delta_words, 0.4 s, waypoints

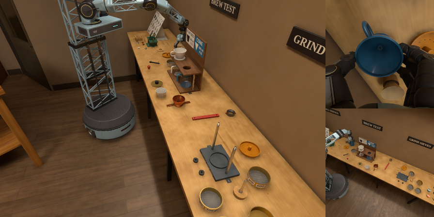R 202 857 2043, 0 100 0, -98 0 18, 105, tips 0 -67 176, 30 51 178, 0 61 178, -30 49 178. Base. Camera 1738, 0 63 77, 100 0 0

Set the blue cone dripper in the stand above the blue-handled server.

R up 23 close 22t500520500i500488499m500487500r500489499 B500500500
